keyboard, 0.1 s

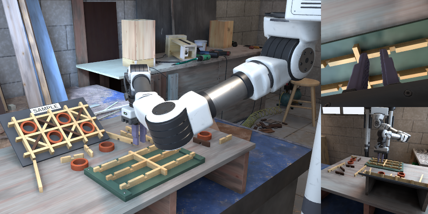R -67 451 1031, 0 100 0, 73 0 69, 19. Base. Camera 515, 0 31 95, 100 -1 0

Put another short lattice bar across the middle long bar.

> a2 w24 z3
